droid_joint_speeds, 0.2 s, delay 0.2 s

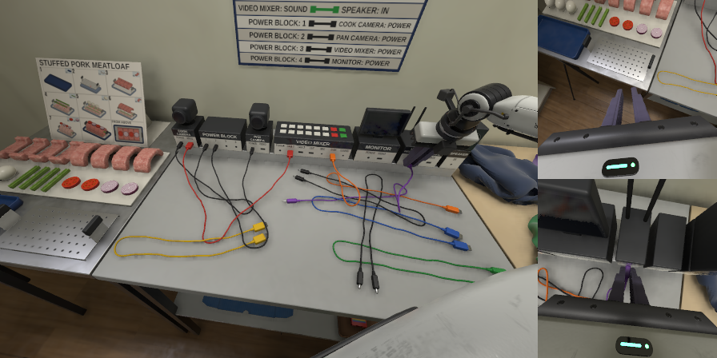R joints 34 89 -41 87 -102 63 30, 456 -630 72, 33 -18 -92, -49 -87 0, 11. L joints 92 86 -85 129 -106 74 45, 451 360 166, 50 0 -87, 0 -100 0, 20. Torso joints 393. Base. Head -22 45. Camera 145 -30 504, 66 -26 -71, -37 -93 0

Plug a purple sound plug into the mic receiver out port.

[-0.03, 0.05, -0.02, 0.04, 0.05, -0.06, -0.03, 0.80, 0.00, 0.01, 0.00, 0.00, 0.00, 0.00, 0.00, 0.85, 0.000, 0.000, 0.000, 0.00, 0.00, 0.00]
